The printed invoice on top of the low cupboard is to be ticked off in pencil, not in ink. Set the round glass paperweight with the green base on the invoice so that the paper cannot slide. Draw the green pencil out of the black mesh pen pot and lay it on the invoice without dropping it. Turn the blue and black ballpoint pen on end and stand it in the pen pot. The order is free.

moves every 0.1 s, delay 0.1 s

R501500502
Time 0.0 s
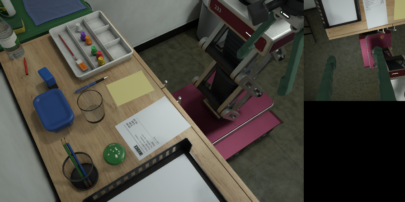C557 R555604339500600499446501584096e585504418

R496504500
R488511499
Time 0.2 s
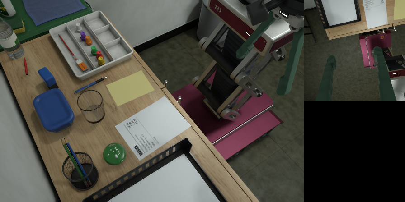C557 R555604339500600499446501584096e585504418

R477520498
R467528497
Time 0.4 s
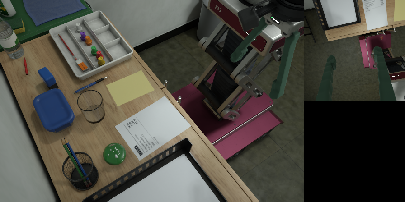C557 R551607339500600499446501584096e584505417

R460534497
R459535497
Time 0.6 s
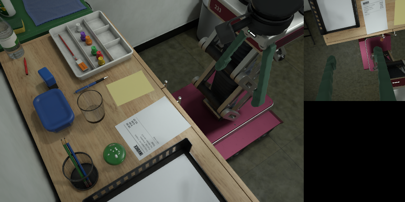C557 R543614338500600499446501584096e580507412

R459535497
R458535496
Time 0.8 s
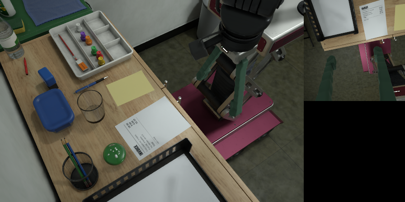C557 R533622337500600500446501584096e575511407

R459535496
R460535497
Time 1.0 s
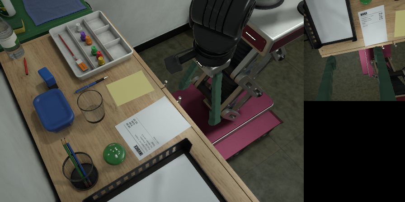C557 R524630336500600500446500584096e569516402

R459535497
R459534497
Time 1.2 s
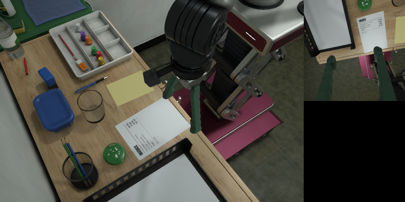C557 R515638335500600500446500584096e563522398

R459534497
R459535496
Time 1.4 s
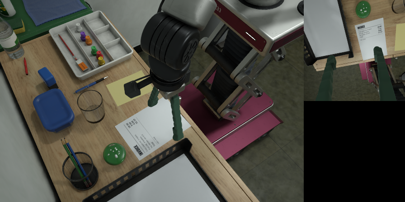C557 R505646334500600500446500584096e556529395

R459535497
R459535497
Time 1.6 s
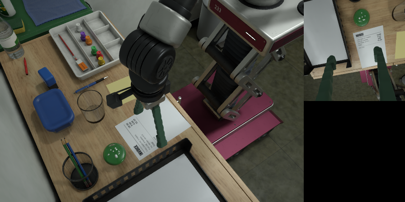C557 R496654332500600500446500584096e549537391

R460534497
R460534497500500500500
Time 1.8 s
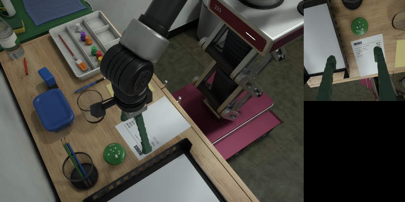C557 R487661331500600500446500584096e542546389

R466532498
R474529499
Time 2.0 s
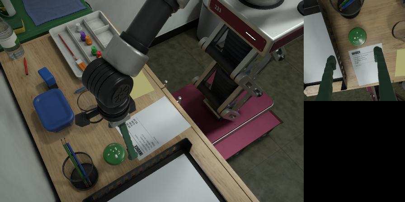C557 R478669331501600501446500584096e535557388

R485523500
R496517501
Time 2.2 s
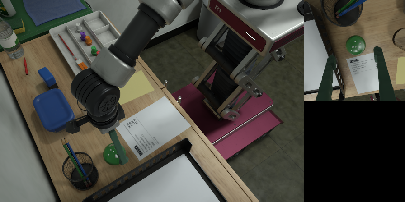C557 R472675330501600501446500584096e531567387

R502510502
hold
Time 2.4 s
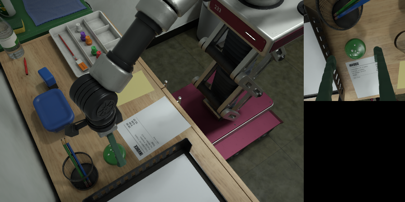C557 R471679330501600501446500584096e529572387

R503499502
hold
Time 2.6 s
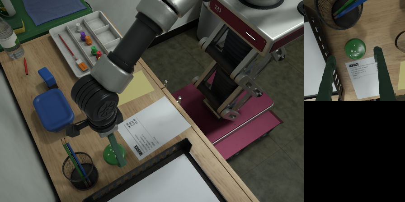C557 R472679330501600500446500584096e529572387

hold
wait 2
R503497502
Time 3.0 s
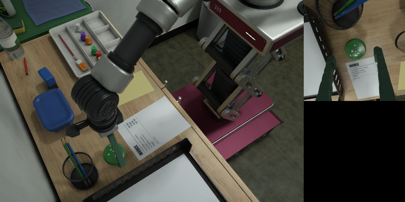C557 R472679330501600500446500584096e529572387

hold
hold
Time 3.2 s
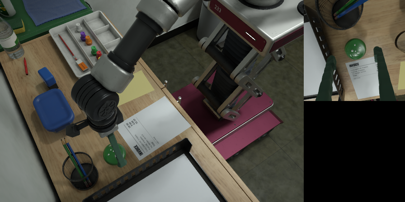C557 R472679330500600500446500584096e529571387

R503499502
hold
R503501503500500500494
R502510504
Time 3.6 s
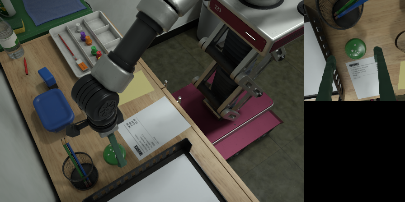C557 R472679330501600500446500584096e530571386

R501519505
R502525504
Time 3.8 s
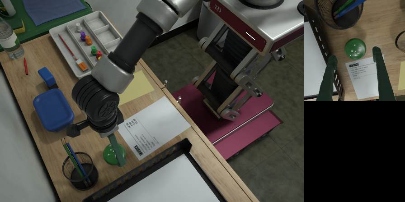C557 R472680330501600500446500584090e529572386

R502525503
R503521503
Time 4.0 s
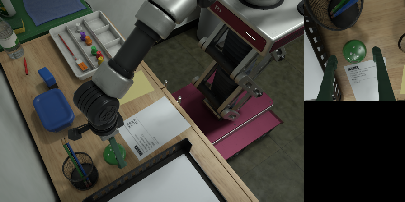C557 R471686331501600501446500584090e528576386

R503514503
R503506503
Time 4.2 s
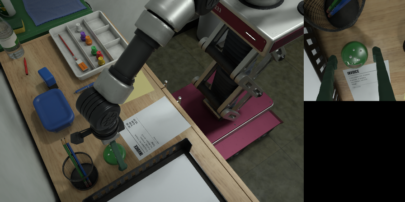C557 R471691331501600501446500584090e528580386

hold
hold
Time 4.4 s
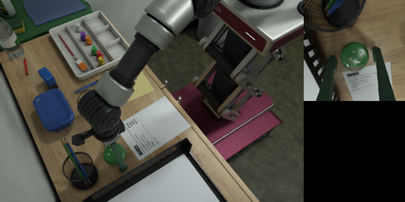C557 R471693331501600501446500584090e528582386

R503498502500501501460
R503498502500501501460
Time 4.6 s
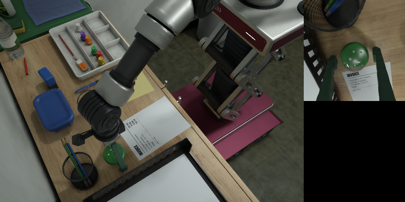C557 R471693331501600500446500584090e528582386

R503499502500500500460
R502499502499500500460
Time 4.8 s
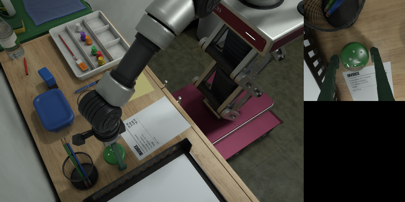C557 R472693331500600501447499585069e528581385

R503499502499500500490
R503499502500500500490
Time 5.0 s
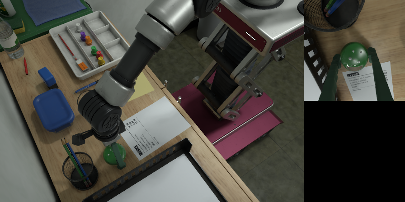C557 R471693331500600500447500585067e528581385

R503499502500500500490
hold
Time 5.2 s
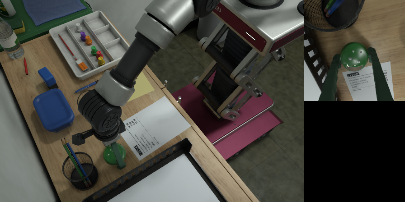C557 R471693331500600500447500585067e528581385

hold
hold
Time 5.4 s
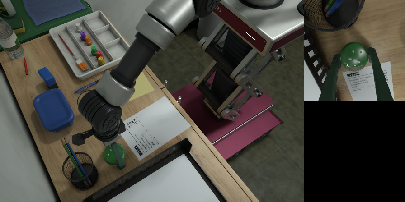C557 R471693331500600500447500585067e528581385

hold
R504490503
R507479505
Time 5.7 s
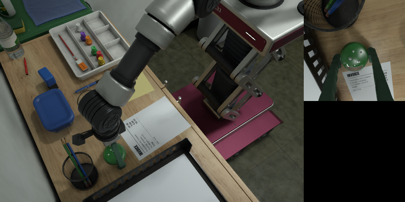C557 R471693331500600501447500585067e528581385

R512467508
R520463512
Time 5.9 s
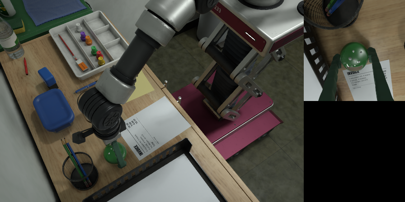C557 R472690331500600500447500585067e528577386

R530475517
R538490522
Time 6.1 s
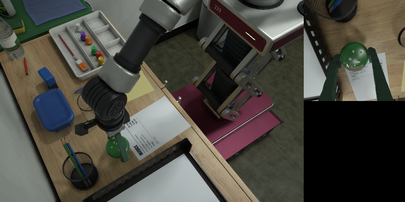C557 R476682334500600500447500585067e531566387

R538501522
R532504519
